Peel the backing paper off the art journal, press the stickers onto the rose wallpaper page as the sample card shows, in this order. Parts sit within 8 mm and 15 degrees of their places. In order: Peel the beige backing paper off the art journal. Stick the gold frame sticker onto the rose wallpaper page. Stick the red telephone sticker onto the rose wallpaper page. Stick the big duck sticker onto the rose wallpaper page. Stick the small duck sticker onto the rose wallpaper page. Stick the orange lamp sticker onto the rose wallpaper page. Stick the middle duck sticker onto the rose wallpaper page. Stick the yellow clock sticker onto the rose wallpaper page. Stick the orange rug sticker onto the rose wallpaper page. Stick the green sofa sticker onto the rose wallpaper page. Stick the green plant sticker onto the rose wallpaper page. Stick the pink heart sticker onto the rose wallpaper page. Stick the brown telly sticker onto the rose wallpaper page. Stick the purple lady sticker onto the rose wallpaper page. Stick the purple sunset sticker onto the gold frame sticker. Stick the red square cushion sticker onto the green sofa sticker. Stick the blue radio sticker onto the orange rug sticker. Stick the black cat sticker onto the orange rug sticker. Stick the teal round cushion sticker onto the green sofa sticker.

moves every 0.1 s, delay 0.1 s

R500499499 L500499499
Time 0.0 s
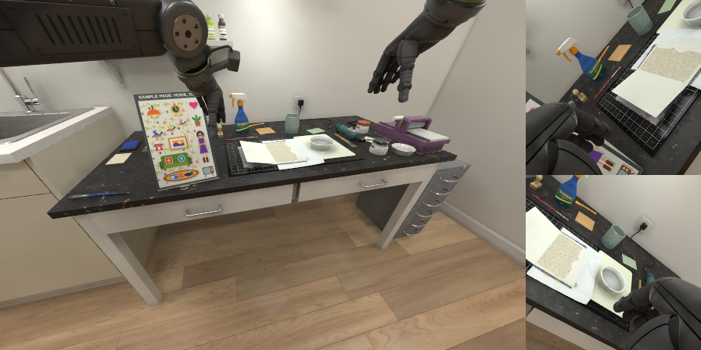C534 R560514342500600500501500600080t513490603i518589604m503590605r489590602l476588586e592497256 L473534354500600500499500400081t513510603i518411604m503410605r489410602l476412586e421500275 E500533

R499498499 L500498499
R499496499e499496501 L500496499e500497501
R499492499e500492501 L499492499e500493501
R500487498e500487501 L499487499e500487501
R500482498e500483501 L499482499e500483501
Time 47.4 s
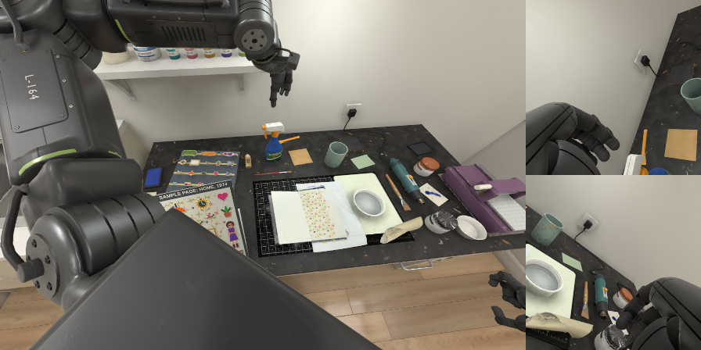C555 R623615251508595529524470592022t514515590i514563592m506537562r492534555l482533550e585583149 L511566360500600500447500415051t513495605i517424606m504439601r490434601l477429592e424520325 E531554

Lt500513498i498489498m500519467r502526460l505535464
Lr501510468l503518464
Li498498499m501501495l500502479
Lt500501500m501500496l499498492
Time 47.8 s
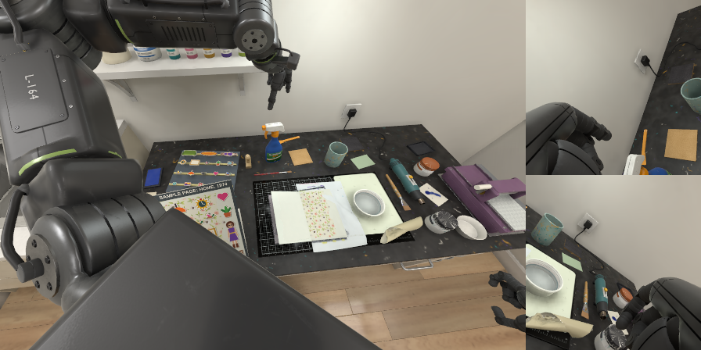C555 R623615251508595529524470592022t514515590i514563592m506537562r492534555l482533550e585583149 L511566360500600500447500415060t513510603i514411604m505464565r492466559l482469556e424520325 E531554

Lt500495501i499501500r500500498l500499496
L498504500t500490499i499506501m500500497
L497509500500499500500t500488495i500511496
L494520502t500490494i500515489
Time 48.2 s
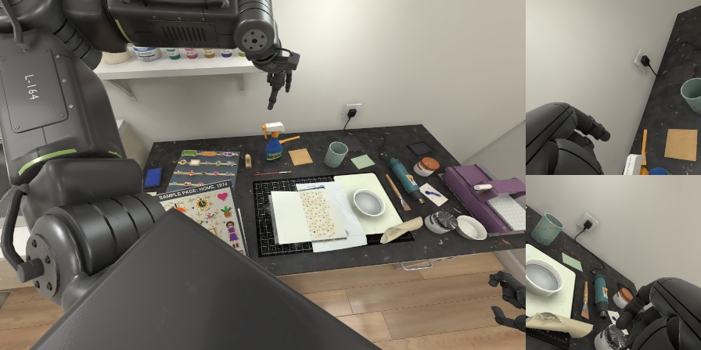C555 R623615251508595529524470592022t514515590i514563592m506537562r492534555l482533550e585583149 L511566361500600500447500415053t512505603i512416605m505463562r492466556l482467551e424520325 E531554

L492531503500498500500i501513487
L489545505500497500500i500509491e493525507
L487556507500495500500t495507494i500503496e493530508
L485563508500495500500t499504490i500502499e491536508
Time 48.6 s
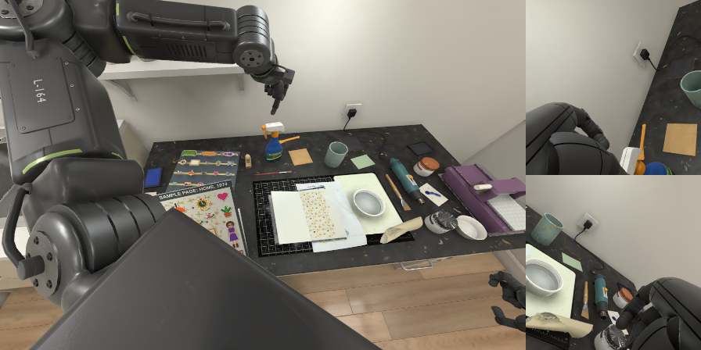C555 R623615251508595529524470592022t514515590i514563592m506537562r492534555l482533550e585583149 L509574362500600500449500414031t514491605i513431592m505463562r492466555l482467550e423524327 E531554

L484566508501495500500t499500488e493536507
L484568508501495500500
L484569507501495500500t500497495e498535506
L484569507500495499500t500496497e499535505
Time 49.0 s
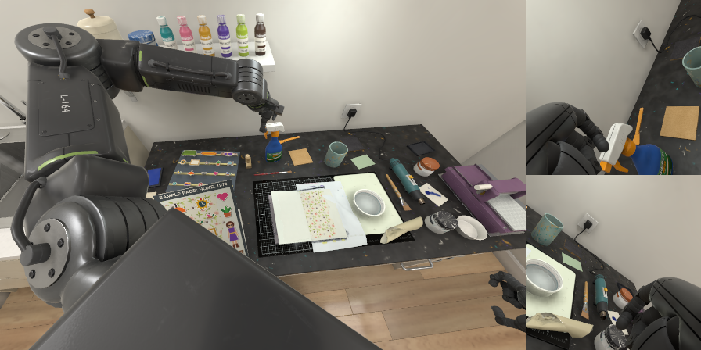C555 R623615251508596529524470592022t514515590i514563592m506537562r492534555l482533550e585583149 L504598365499600500455500411031t512492593i513433591m505463562r492466555l482467550e421537329 E531554

L484569507500495499500t500498500i500502500
L485569508500495499500t500496500i500505499m500500498r500500499l500500498
L485569508500495500500t500498499i500499500m500501500r500501500l501500500
L485568507501496500500t501497499i500501500m500501500r500501500l501500500
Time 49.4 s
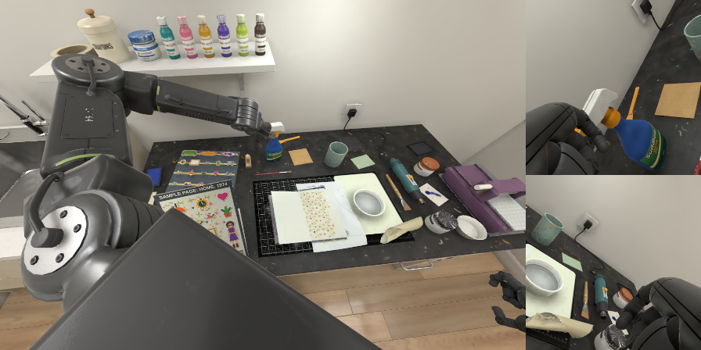C555 R623615251508595529524470592022t514515590i514563592m506537562r492534555l482533550e585583149 L500617367500600500459500409027t513489592i513435591m505463562r492466555l482467550e421545331 E531554

L486565507501496500500t500500499i499497500m500500501r500500501l500500501e513527506
L488558506501496500500i500499500e515524506
L489550505t500501500e514520505
L492538503500497500500
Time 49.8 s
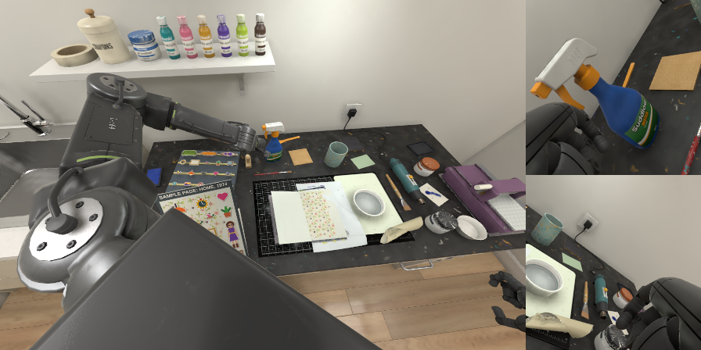C555 R623615251508596529524470592022t514515590i514563592m506537562r492534555l482533550e585583149 L496638370500600500463500407026t513487591i513434591m505464562r492466556l482467550e425554333 E531554

L494526502
L496515501
hold
hold
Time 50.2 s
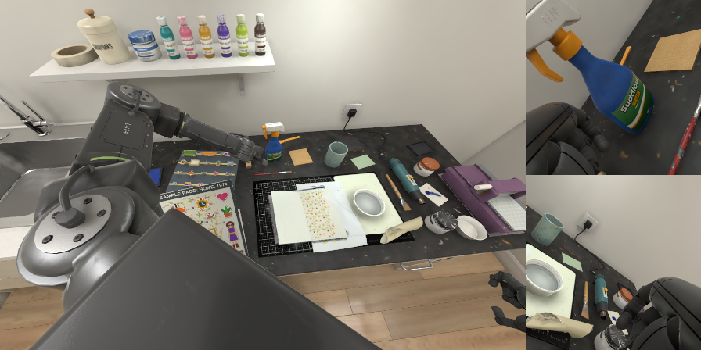C555 R623615251508596529524470592022t514515590i514563592m506537562r492534555l482533550e585583149 L494649371499600500466499406027t513488591i513434591m505464562r492466556l482467550e428558333 E531554

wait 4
L500499500
hold
hold
hold
B501502502
